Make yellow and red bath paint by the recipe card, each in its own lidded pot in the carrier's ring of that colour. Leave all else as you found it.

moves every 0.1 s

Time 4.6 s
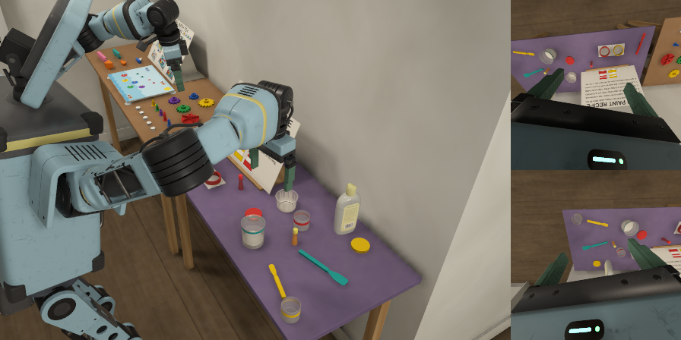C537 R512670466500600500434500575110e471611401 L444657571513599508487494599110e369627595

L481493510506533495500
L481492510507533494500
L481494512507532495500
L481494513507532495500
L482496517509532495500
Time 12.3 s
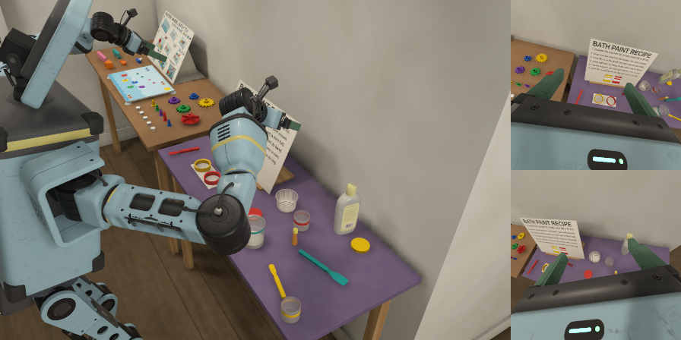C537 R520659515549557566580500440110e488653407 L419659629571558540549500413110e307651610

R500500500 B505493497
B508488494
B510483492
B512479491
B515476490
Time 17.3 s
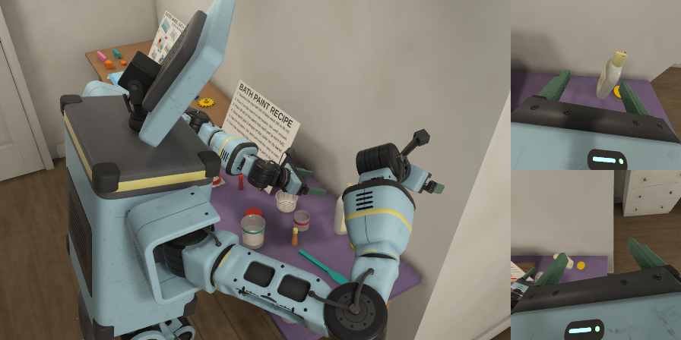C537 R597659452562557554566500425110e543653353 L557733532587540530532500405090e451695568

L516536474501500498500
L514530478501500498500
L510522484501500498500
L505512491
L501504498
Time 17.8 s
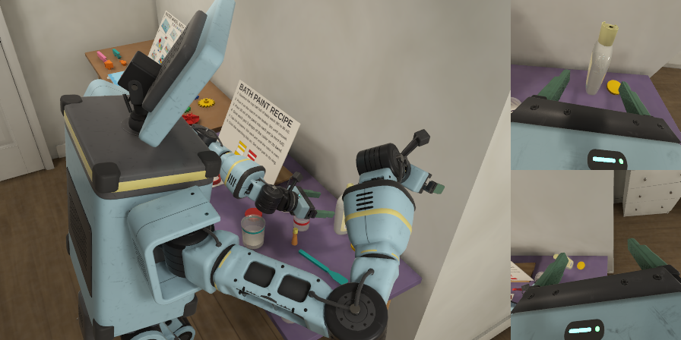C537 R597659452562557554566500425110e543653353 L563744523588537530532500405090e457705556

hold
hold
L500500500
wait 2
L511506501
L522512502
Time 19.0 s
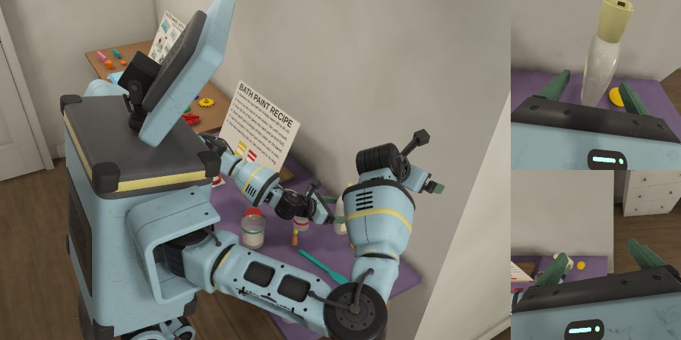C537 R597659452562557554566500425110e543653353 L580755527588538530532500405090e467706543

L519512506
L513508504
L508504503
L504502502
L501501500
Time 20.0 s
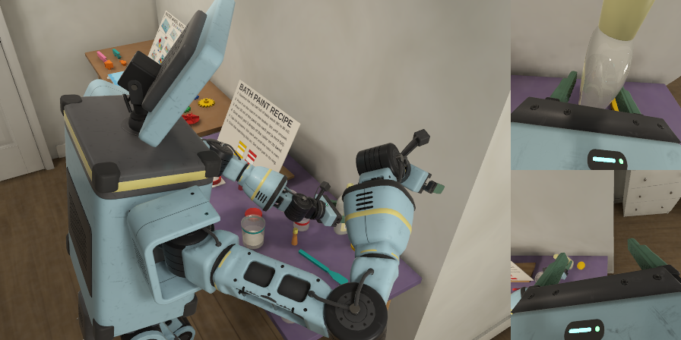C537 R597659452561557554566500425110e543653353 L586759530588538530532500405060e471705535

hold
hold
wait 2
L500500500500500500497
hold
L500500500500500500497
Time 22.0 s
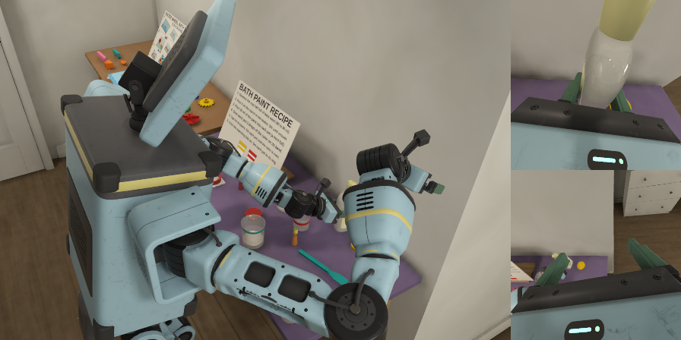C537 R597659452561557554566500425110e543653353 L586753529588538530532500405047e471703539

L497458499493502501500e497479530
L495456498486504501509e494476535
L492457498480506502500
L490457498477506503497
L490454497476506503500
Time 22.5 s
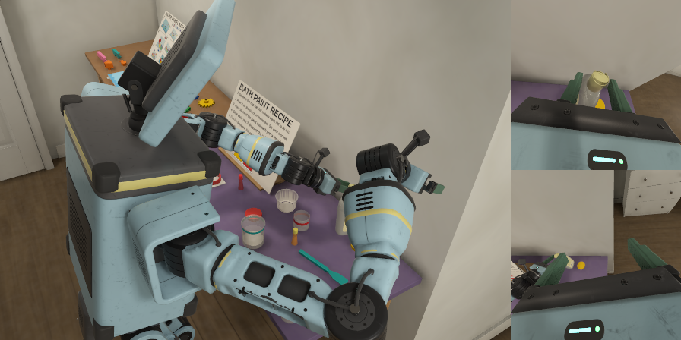C537 R597659452561557554566500425110e543653353 L582730529588546511526474407044e466691557

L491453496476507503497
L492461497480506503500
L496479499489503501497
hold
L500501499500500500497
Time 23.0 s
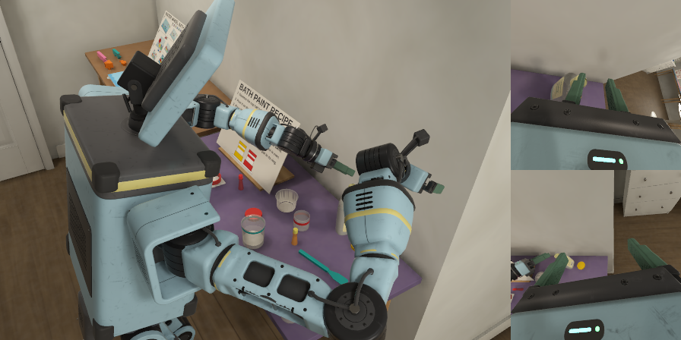C537 R597659452561557554566500425110e543653353 L579715527587549491520450416038e462682566

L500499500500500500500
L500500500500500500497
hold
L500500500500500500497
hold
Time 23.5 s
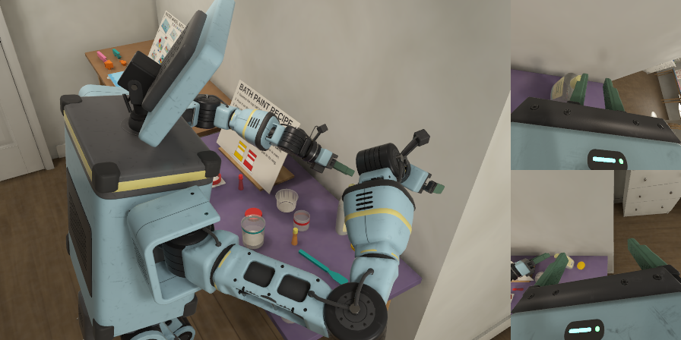C537 R597659452562557554566500425110e543653353 L579714527587549492520450416029e462682566

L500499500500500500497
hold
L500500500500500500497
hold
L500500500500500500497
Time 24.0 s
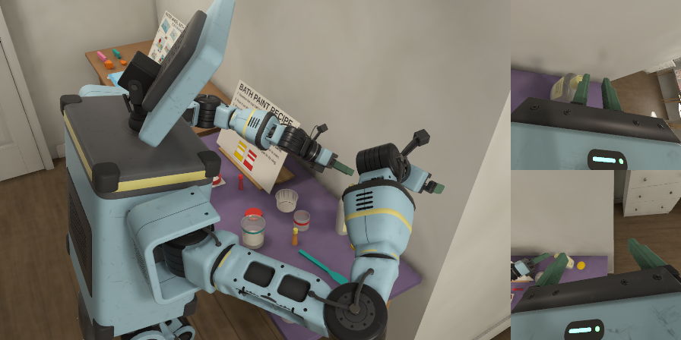C537 R597659452561557554566500425110e543653353 L579714527587549492520450416023e462681567

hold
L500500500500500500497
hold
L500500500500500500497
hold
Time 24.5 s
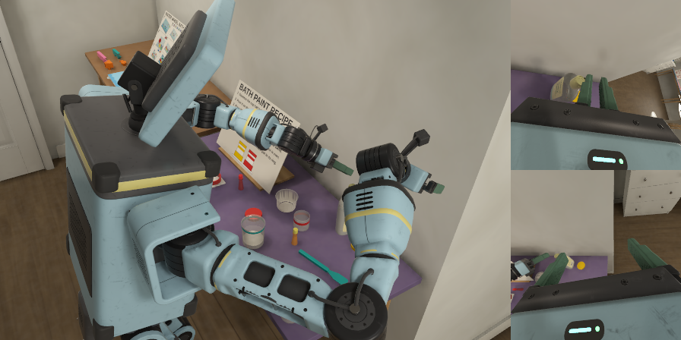C537 R597659452561557554566500425110e543653353 L579714527587549492520450416014e462681567

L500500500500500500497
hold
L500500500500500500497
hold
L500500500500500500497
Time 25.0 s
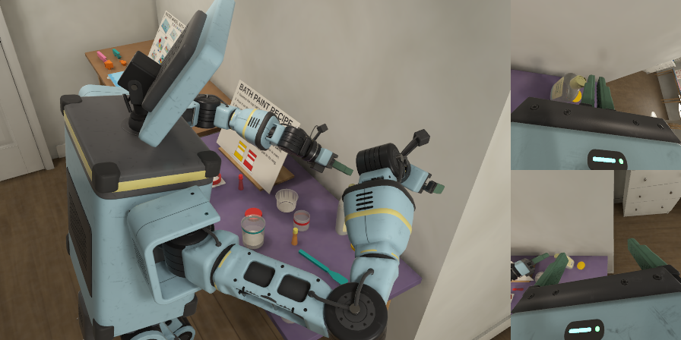C537 R597659452561557554566500425110e543653353 L579714527587549492520450416006e462681567

hold
L500500500500500500540
L496508499504499500540
L491520498510498499540
L485532495516496498540
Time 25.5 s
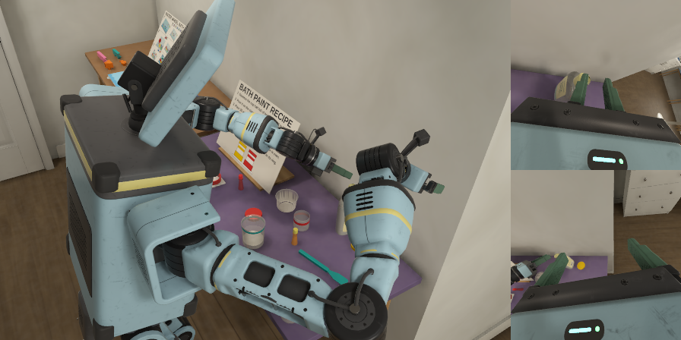C537 R597659452561557554566500425110e543653353 L577718527587549496521456413035e462684566

L481539494520495497540
L479542494522494497540
L479543494523494497500
L482537494520495497500
L485529495516496498500
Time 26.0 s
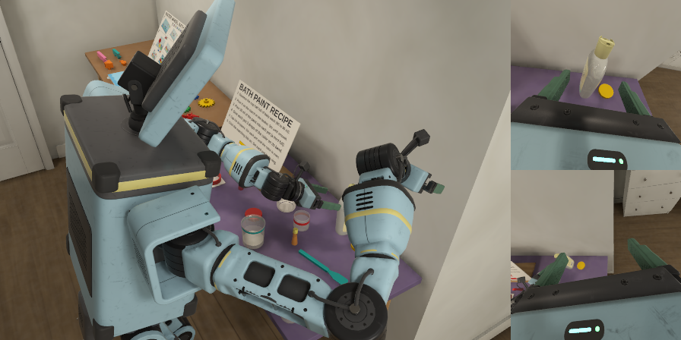C537 R597659452561557554566500425110e543653353 L567739524588542521528489405090e459701558

L490518497510497499500
hold
L500501500
hold
hold
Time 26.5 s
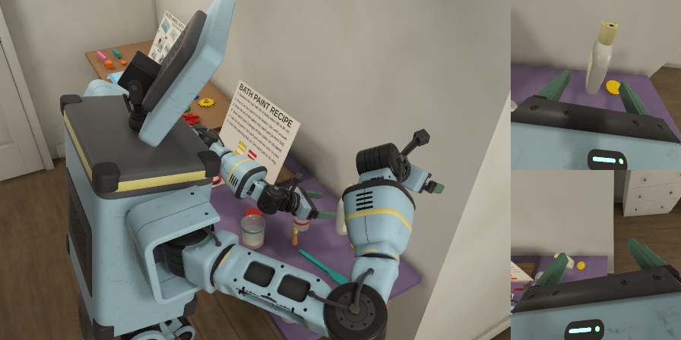C537 R597659452562557554566500425110e543653353 L564745523588538529531500405090e459704555

L511505501
L522511503
L528515505500499500500
L529516506
L529518508
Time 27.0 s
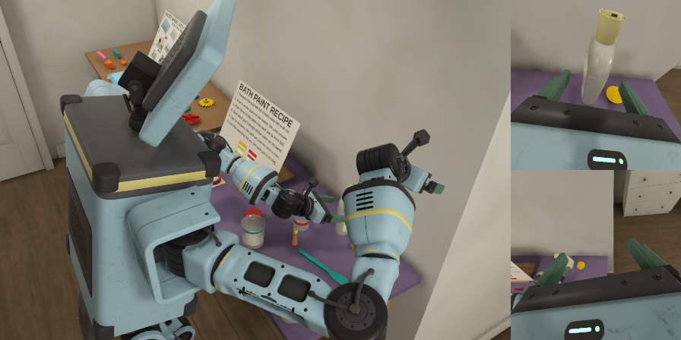C537 R597659452562557554566500425110e543653353 L577752525588538530532500405090e465705547

L527518509
L523515508
L519512506
L514509505
L508506503
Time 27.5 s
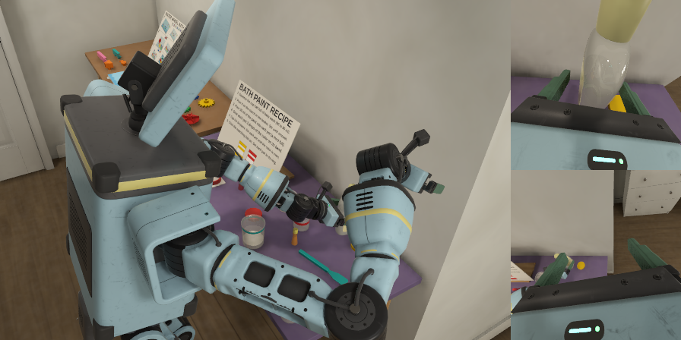C537 R597659452562557554566500425110e543653353 L588759529588538530532500405090e473705534

hold
hold
hold
L500501500500500500462
hold
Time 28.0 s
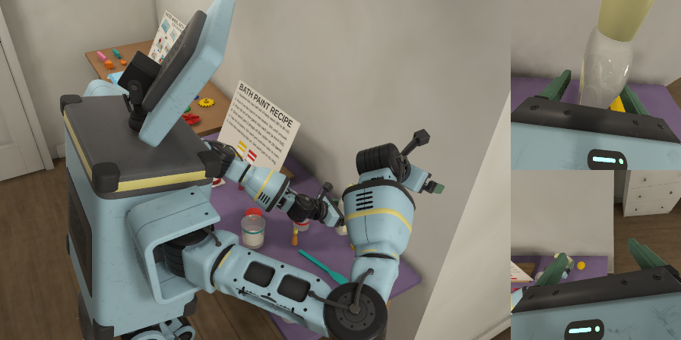C537 R597659452561557554566500425110e543653353 L588759529588538530532500405080e473705532

L500500500
hold
hold
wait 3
L500500500500500500497
hold
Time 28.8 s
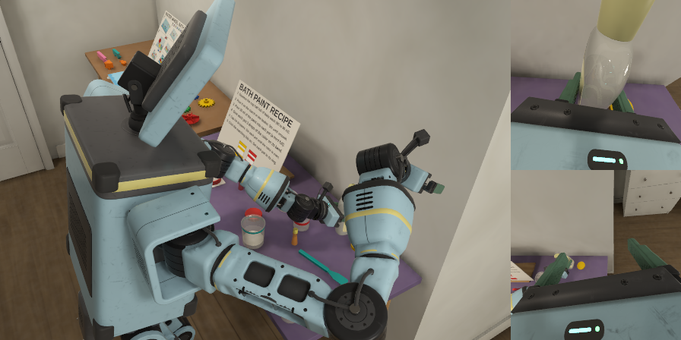C537 R597659452562557554566500425110e543653353 L588759529588538530532500405049e473705532

hold
L500500500500500500497
hold
L500500500500500500497
hold
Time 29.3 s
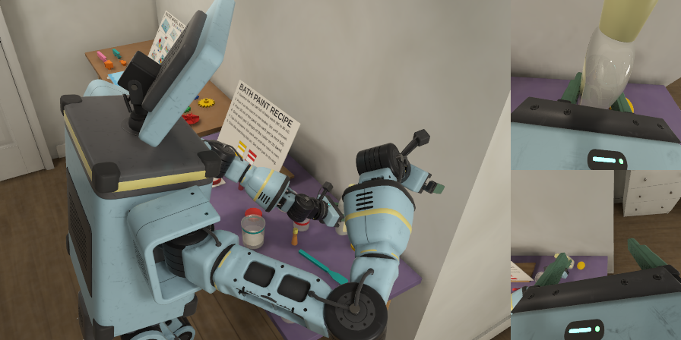C537 R597659452562557554566500425110e543653353 L588759529588538530532500405046e473705532

hold
hold
hold
L501486499
L501473499
L501465501
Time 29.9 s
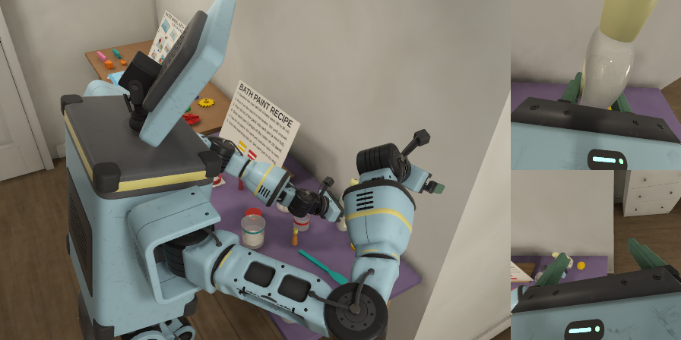C537 R597659452562557554566500425110e543653353 L588752529588538530532500405046e473703536

L499470500
L500481500
hold
L500499500
hold
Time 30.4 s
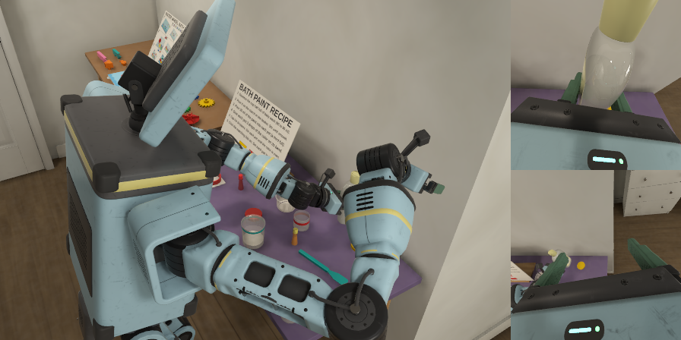C537 R597659452561557554566500425110e543653353 L588746529588538530532500405046e472700541

hold
hold
hold
L497487499493502501500
L494473498486504501500e493484529
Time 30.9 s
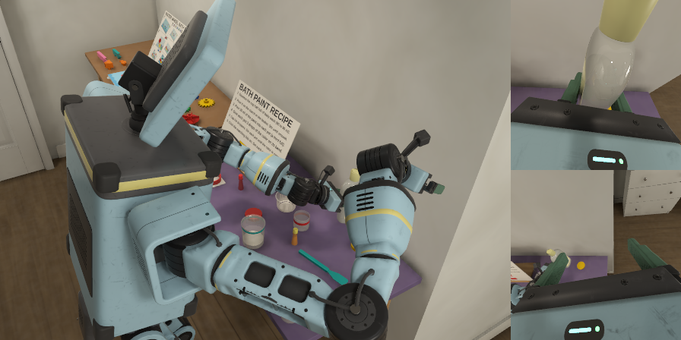C537 R597659452561557554566500425110e543653353 L587742529588540525530493405046e472699544

L492461499482505501500
L491458497479506503500
L491454496477506503500
R499502500 L490454496477506502500
R495513503497502497500 L489454496477506502500
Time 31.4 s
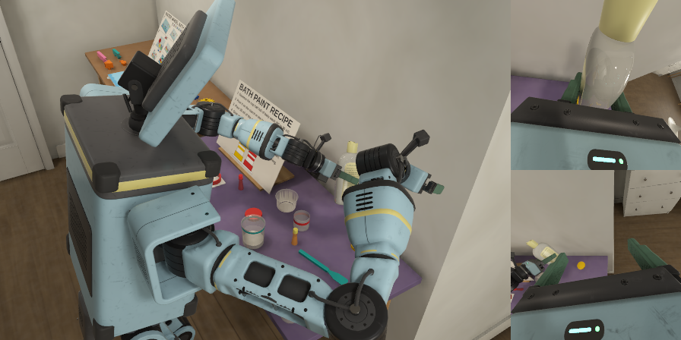C537 R597660452562557554566499425110e543653353 L582719527587549498522457412046e466686561

R489526507494504494500 L487456496477507503500
R483537513492504493500 L482463497477507503500
R480542519492502494500 L476473498477506502500
R477540528494499499500 L468487498477506502500
R475535535497496504500 L462496499477506502500
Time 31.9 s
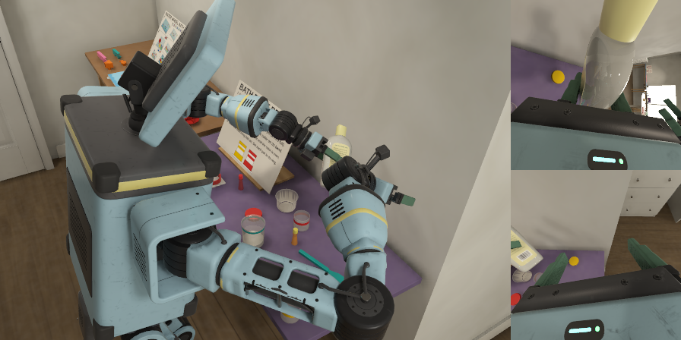C537 R586680463567559545564485424110e547660361 L569706526583545467516425436046e455676574

R474531539500493507500 L457502500477506503500
R475530540501492508500 L456505500477506503500e460513516
R475531541501491509500 L455506500477506502500e455534509
R474533540501489508500 L454507499477506502500e453542502
R475536538501487507500 L456508500477507502500e455542495
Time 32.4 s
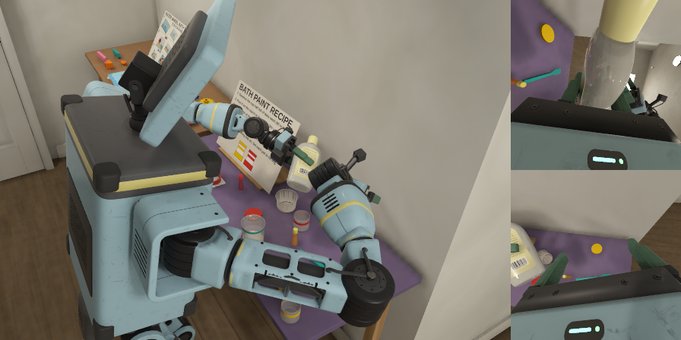C537 R572698485549567556577497437110e552667377 L545710526575530442515405471046e432687581

R477538535502486506500 L459511500477507502500e459541489
R479544532502484505500 L465520500476506502500
R480545529502483504500 L472525500476506502500e474547473
R481547526503481503500 L478530500476506503500e482550464
R482547525505480502500 L482534501476506504500e490548458
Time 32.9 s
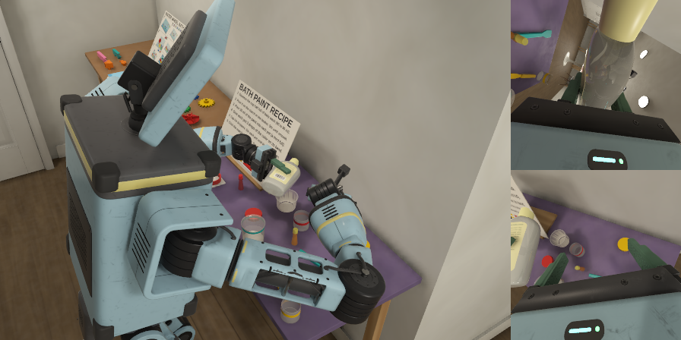C537 R562720501526568569592505461110e552679386 L529721526567507427519402508046e415711570

R483546524506480501500 L488532504475505509500e500539461
R483542524508480500500 L496524508474504515500e508527468
R485536523509482500500e501500521 L504514511476503520500e514516478
R486529521510484500500e505485528 L510504512479503522500e516504492
R489522518510487499500e507474535 L513499512482502521500e516495502
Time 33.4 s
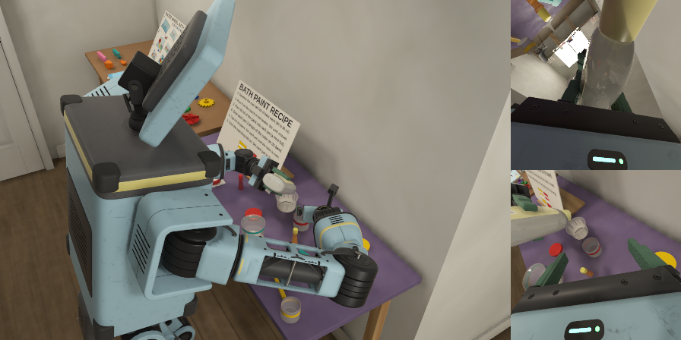C537 R552742515497554584600509498110e551681397 L529732532563491423550428549046e420723556

R493518514509490498500 L513500512485502519500e516493506
R495512512509491498500 L512500512486502517500e516492506
R494512512509491499500 L513499512487502516500
R491515516510489499500e491513530 L515498513486502517500
R488520520512486499500e485531529 L517499514486502519500
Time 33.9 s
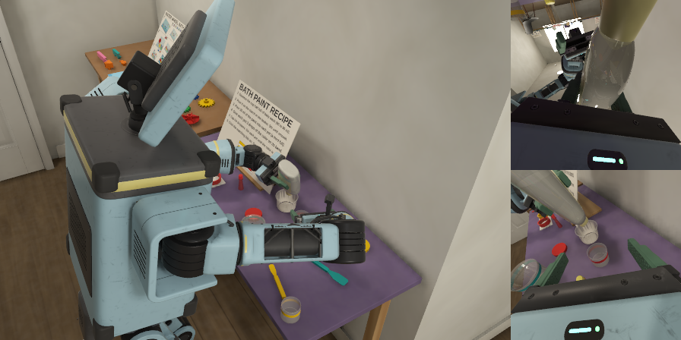C537 R549750522483540590599505516110e550675417 L536732538563491423569460561046e429719558

R487521520513486499500e480538528 L511500510490501513500
R488517517512488499500e477536525 L504499504
R491510510507493499500
hold
hold
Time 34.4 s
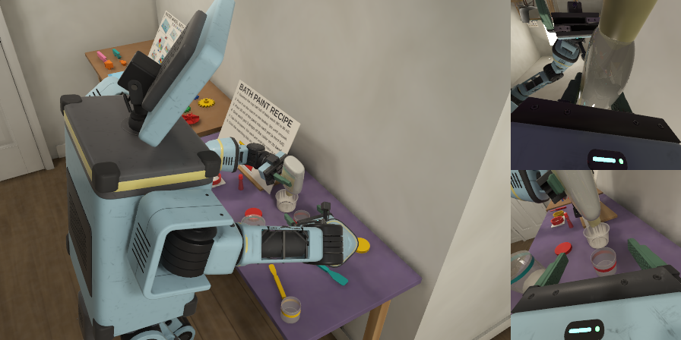C537 R544757529468526591594500534110e542689428 L539732541563491423573474563046e433717559

hold
hold
hold
hold
hold
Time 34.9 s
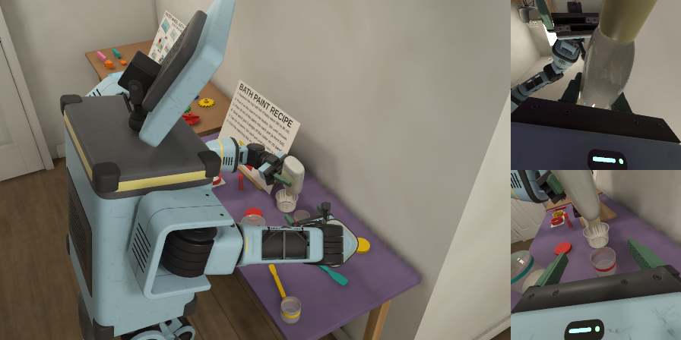C537 R544757529468526591594500533110e542689427 L539732540563491423573474563046e433717559

L500499500500500500490
L500499500500500500490
L500499500500500500490
hold
hold
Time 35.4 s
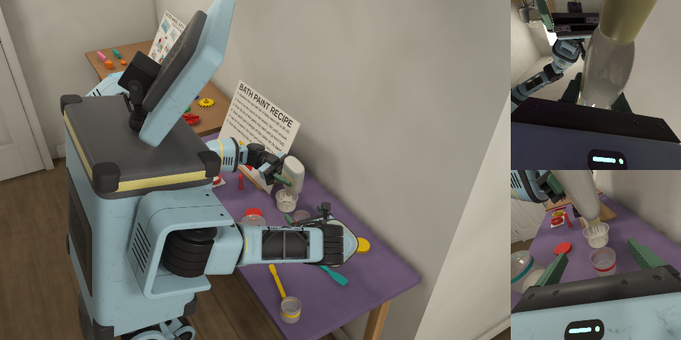C537 R544757529468526591594500533110e542689427 L539732541563491423573474563046e433717559

hold
hold
hold
hold
hold
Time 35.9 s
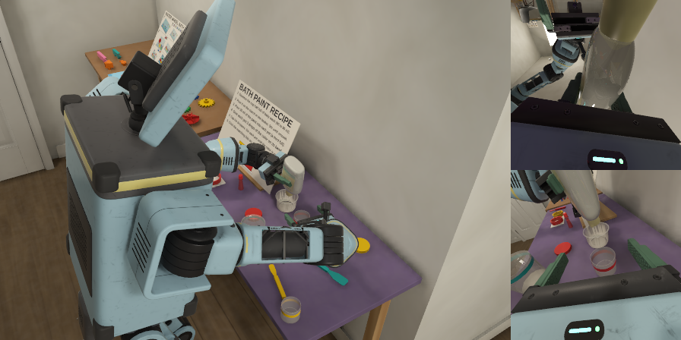C537 R544757529468526591594500533110e542689427 L539732541563491423573474563046e433717559

hold
hold
hold
hold
hold
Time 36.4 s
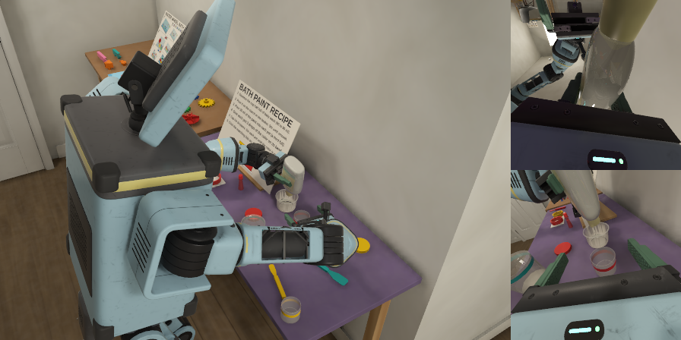C537 R544757529468526591594500533110e542689427 L539732541563491423573474563046e433717559

hold
L500499500500500500508
hold
hold
hold
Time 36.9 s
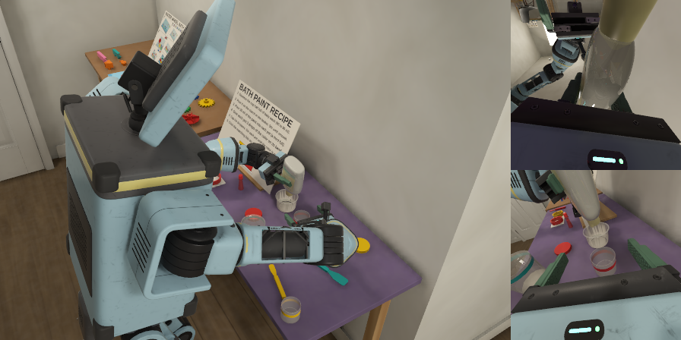C537 R544757529468526591594500533110e542689427 L539732541563491423573474563046e433717559

hold
hold
hold
hold
hold
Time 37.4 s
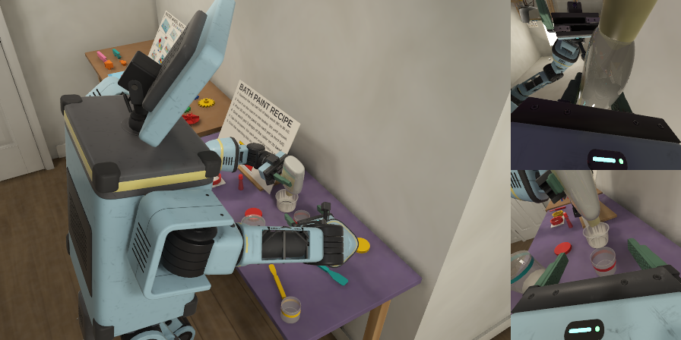C537 R544757529468526591594500533110e542689427 L539732541563491423573474563046e433717559

hold
hold
L500499500500500500490
hold
hold
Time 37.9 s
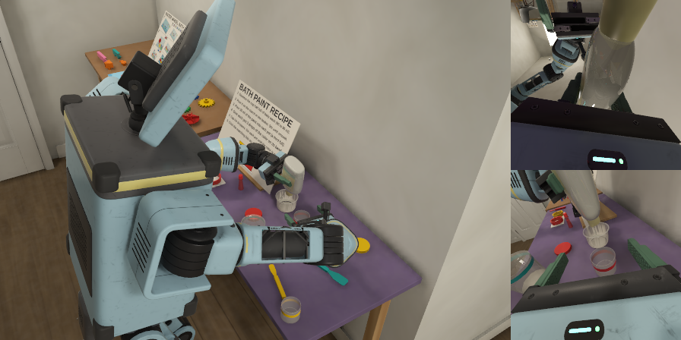C537 R544757529468526591594500533110e542689427 L539732541563491423573474563046e433717559

hold
hold
hold
hold
hold
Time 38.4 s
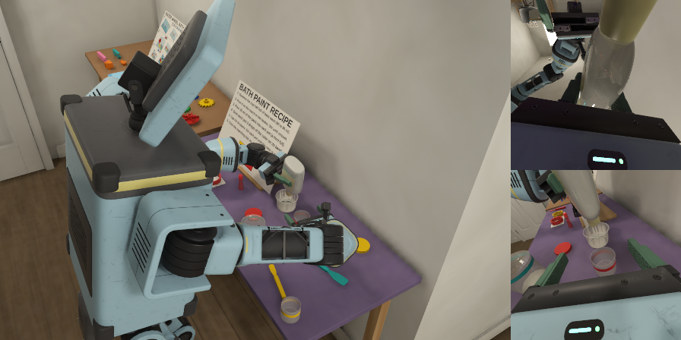C537 R544757529468526591594500533110e542689427 L539732541563491423573474563046e433717559

hold
hold
hold
hold
hold
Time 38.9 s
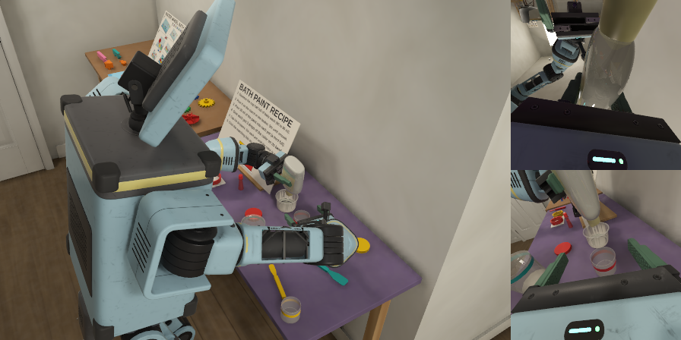C537 R544757529468526591594500533110e542689427 L539732541563491423573474563046e433717559

hold
hold
hold
hold
hold
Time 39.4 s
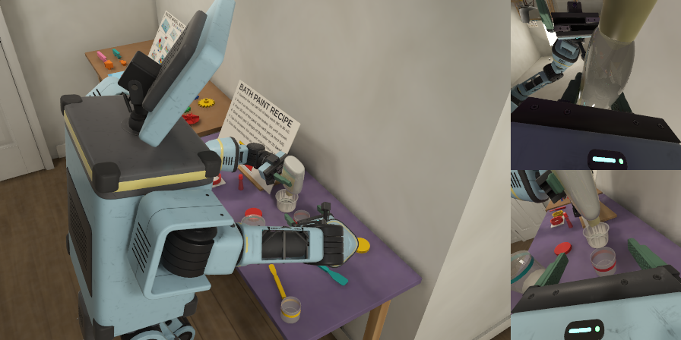C537 R544757529468526591594500533110e542689427 L539732541563491423573474563046e433717559

hold
hold
hold
hold
hold
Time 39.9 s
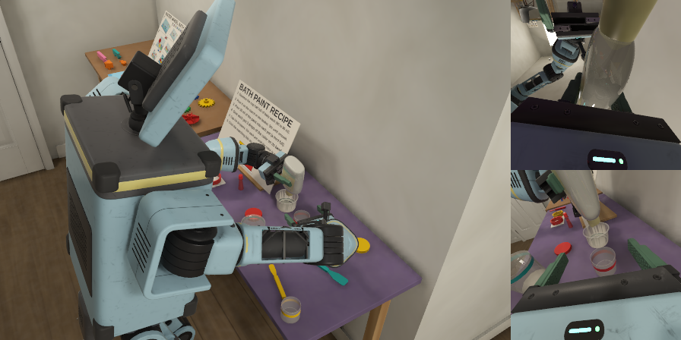C537 R544757529468526591594500533110e542689427 L539732541563491423573474563046e433717559

hold
hold
hold
hold
hold
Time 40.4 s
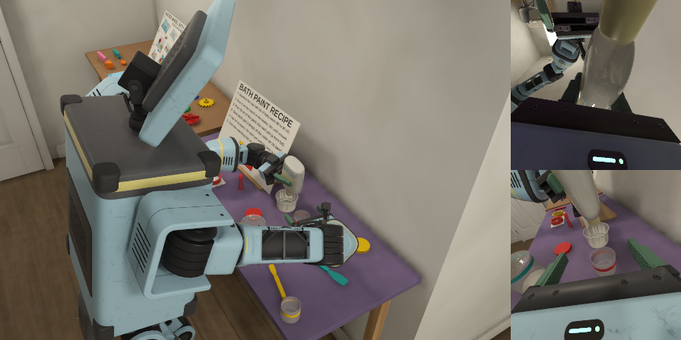C537 R544757529468526591594500533110e542689427 L539732541563491423573474563046e433717559

hold
hold
hold
hold
L500500499500500500508
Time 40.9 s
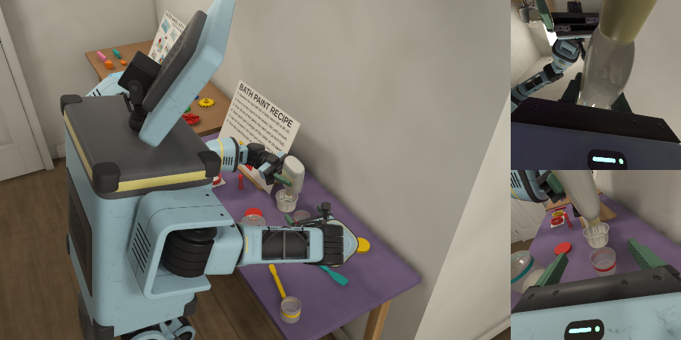C537 R544757529468526591594500533110e542689427 L539732541563491423573474563046e433717559

hold
hold
L500499500
hold
hold
